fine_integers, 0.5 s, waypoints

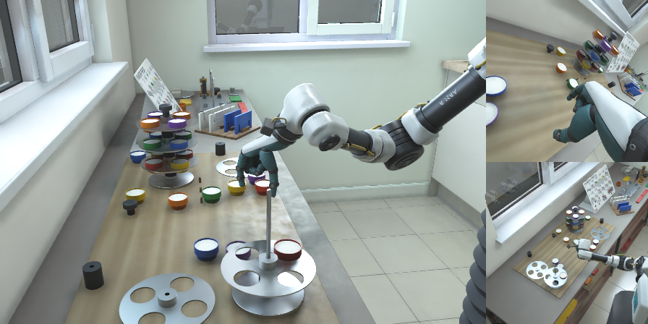R 431 -487 108, 4 1 -100, 32 -95 0, 47, tips 15 4 125, 15 89 126, 6 44 74, -10 40 66, -22 39 59. Base. Camera 912 237 504, -49 -79 -36, -85 53 -1
43143,-48716,10838,-30941,-5152,-680,4712,1494,416,12467,1510,8901,12557,597,4356,7433,-1006,4032,6584,-2166,3882,5947,0,0,0

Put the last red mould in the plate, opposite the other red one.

33093,-61094,7063,-31063,-5701,5472,4711,1490,428,12468,1509,8896,12559,595,4357,7444,-1009,4030,6597,-2158,3914,5904,-4,-7,1
